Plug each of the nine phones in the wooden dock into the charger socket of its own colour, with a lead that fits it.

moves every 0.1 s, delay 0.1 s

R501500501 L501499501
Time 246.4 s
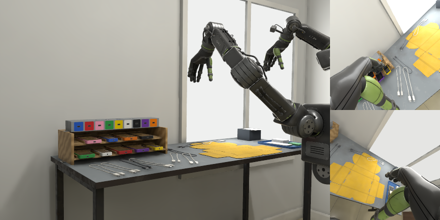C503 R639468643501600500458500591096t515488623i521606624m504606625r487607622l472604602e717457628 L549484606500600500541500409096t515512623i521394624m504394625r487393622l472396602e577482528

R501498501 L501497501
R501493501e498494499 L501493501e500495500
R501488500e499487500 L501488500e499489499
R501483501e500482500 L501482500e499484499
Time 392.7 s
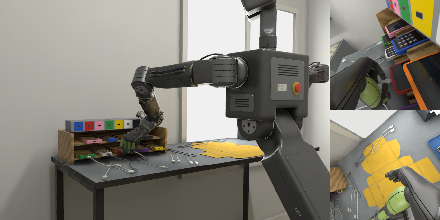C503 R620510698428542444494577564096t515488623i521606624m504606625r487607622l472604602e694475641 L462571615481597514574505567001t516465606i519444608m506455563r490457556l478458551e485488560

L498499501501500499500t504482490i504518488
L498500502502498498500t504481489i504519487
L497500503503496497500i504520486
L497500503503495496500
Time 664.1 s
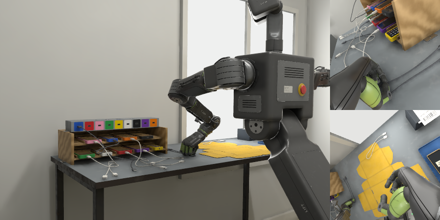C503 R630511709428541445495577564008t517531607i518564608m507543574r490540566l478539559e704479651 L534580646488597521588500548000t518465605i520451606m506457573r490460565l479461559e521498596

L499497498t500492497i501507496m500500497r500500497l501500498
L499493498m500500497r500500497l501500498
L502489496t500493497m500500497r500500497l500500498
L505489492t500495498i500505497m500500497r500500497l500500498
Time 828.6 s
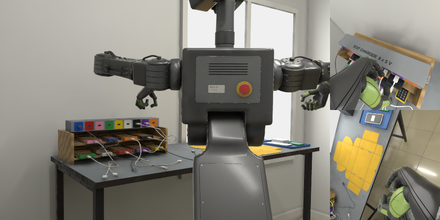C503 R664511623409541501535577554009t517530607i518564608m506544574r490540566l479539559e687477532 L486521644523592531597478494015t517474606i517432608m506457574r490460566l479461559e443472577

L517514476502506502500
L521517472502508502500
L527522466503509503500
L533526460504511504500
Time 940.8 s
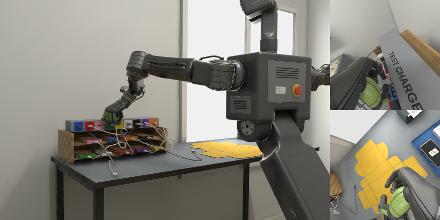C503 R636511700423541451500577564009t517530607i518564608m506544574r490540566l479539559e704477636 L442540622486598513579503561004t516468607i518442609m506455563r490457556l478458551e480473559

L497499500m500500499r500500499
L497500501501498499500
L497500503
L497499503501498500500
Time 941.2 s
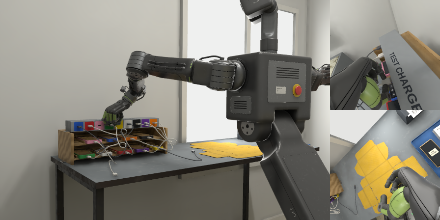C503 R636511700423541451500577564009t517530607i518564608m506544574r490540566l479539559e704477636 L442540622485598515578502563004t516468607i518442609m506455563r490457556l478459551e480474559

L497499504500498501500
L497499504
hold
hold
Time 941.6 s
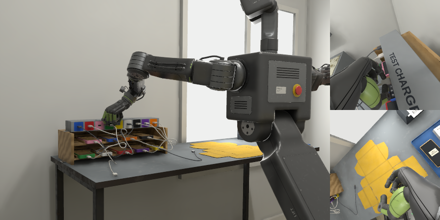C503 R636511700423541451500577564009t517530607i518564608m506544574r490540566l479539559e704477636 L442540623484598514576503564004t515467607i518441610m506455563r490457556l478459551e481474560

L497499503t507475482i507528475
L496499504501499500500
L496499506501498499500
L496499507501498499500
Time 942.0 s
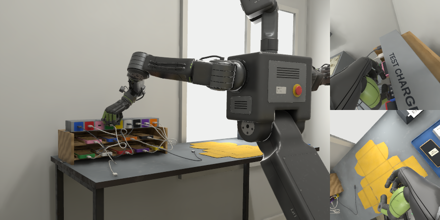C503 R636511699423541451500577564009t517530607i518564608m506544574r490540566l479539559e704477636 L441540623484598514576503565004t514467607i518441610m506455563r490457556l478459551e481474561

L496500506500498500500
L496499505500498501500
hold
L497497503t508476484i507528477
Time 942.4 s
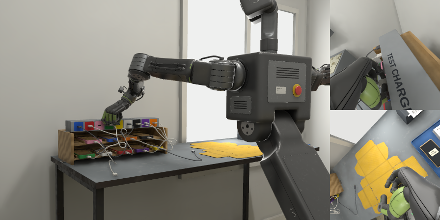C503 R636511700423541451500577564009t517530607i518564608m506544574r490540566l479539559e704477636 L441541625484598514574503567002t514466606i518441609m506455563r490457556l478459551e482475563

hold
hold
L498497501500501501500
L498497500500502501500
L499497499500502500500t508477485i507527478
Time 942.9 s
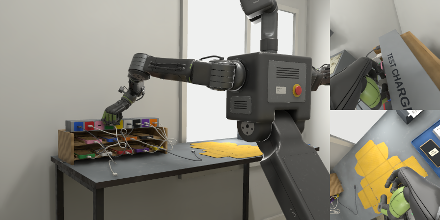C503 R636511700423541451500577564009t517530607i518564608m506544574r490540566l479539559e704477636 L441541624483598514575503567002t515466606i518441609m506455563r490457556l478459551e482475563

L500497498500502500500t506482490i505522485
Lt502493497i502509496
Lt499501500i500499500
Lt499503500i499497500
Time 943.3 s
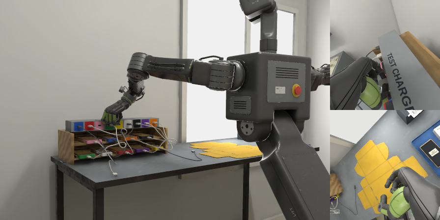C503 R636511700423541451500577564009t517530607i518564608m506544574r490540566l479539559e704477636 L441540624484598514576503565003t516466607i519441609m506455563r490457556l478459551e481474561

Lt499505499i499495499
Lt501507501i499493498m500501505r500502503l500501502
Lt502503500m500501506r500502506l500502505
Li500498499m500500507r500502506l500501504
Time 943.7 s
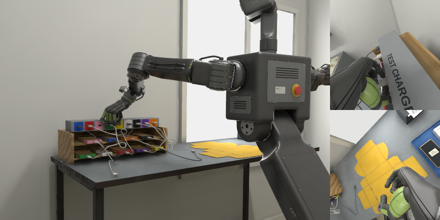C503 R636511700423541451500577564009t517530607i518564608m506544574r490540566l479539559e704477636 L441540625484598514576503565013t515473607i517435608m506456565r490458558l478459552e481474562

Lm500500506r500500502
L501499496t501499500m500500505r500500502l501500502
L503500493r500500502
L506500488501501500500m500500502
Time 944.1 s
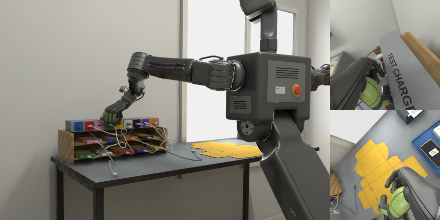C503 R636511700423541451500577564009t517530607i518564608m506544574r490540566l479539559e704477636 L441540624484598514576503565012t517472607i517434607m506456573r490459562l478460556e481474561

L509500485i500501500r500500502l500500502
L506499489r500500502
L502500495
Ll501500501
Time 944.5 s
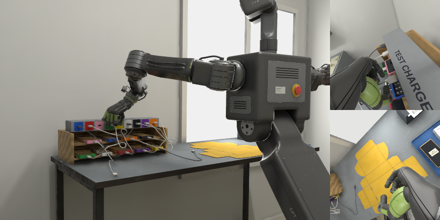C503 R636511700423541451500577564009t517530607i518564608m506544574r490540566l479539559e704477636 L444540619484597515577503564011t517472607i517434607m506456574r490459565l478460559e479473556

Lt500495500i500505501
L500499499
Lt500498499i500502499
Lt501490495i502509494m500500498r500500498l500500499
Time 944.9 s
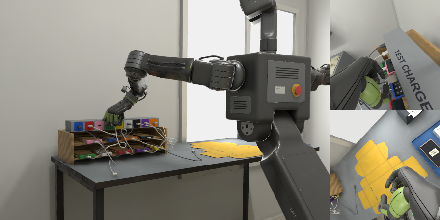C503 R636511700423541451500577564009t517530607i518564608m506544574r490540566l479539559e704477636 L444540619484598515577503564005t517468607i518438608m506456574r490459566l479461559e479473556

Lt501500499i501505498m499500500r500501500l500501500
Lt501491495i502512495m500500498r500500498l500500498
Lt500504502i499496503m500500501r500500501l500500501
hold
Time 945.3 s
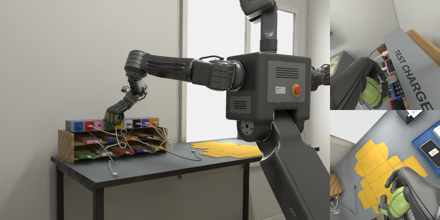C503 R636511700423541451500577564009t517530607i518564608m506544574r490540566l479539559e704477636 L444540619484598515577503564000t518462603i520447604m506457573r490460564l479461558e479473556

hold
L500501498506503504500r500500501
L500502498512506507500
L500503497514506508500
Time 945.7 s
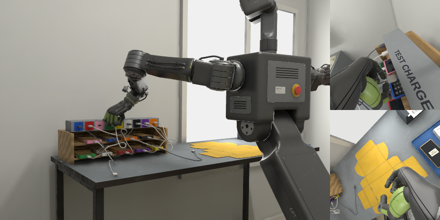C503 R636511700423541451500577564009t517530607i518564608m506544574r490540566l479539559e704477636 L444541620479595524579502561004t518467606i518440608m506456574r490460566l479461560e477473551

L500503498514506508500
L500501499509504505500
hold
hold
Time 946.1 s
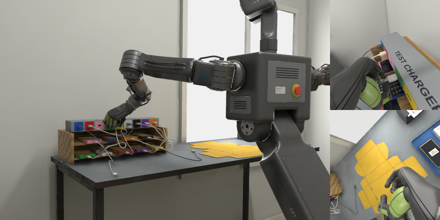C503 R636511700423541451500577564009t517530607i518564608m506544574r490540566l479539559e704477636 L444542620474589538582500557004t518467606i518440608m506456574r490460566l479461560e475474545

Lt500496500i501505500
hold
hold
Lt500498500i500505500
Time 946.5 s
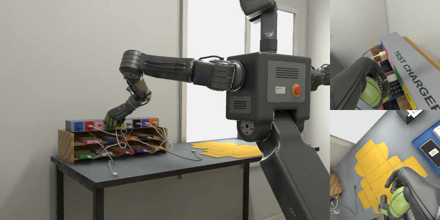C503 R636511700423541451500577564009t517530607i518564608m506544574r490540566l479539559e704477636 L444542620474589537582500557000t518464606i519444608m506456574r490460566l479461560e475474545

hold
Lt499498501i500505500
Lt500497500i501505499
Lt500496500i501505498
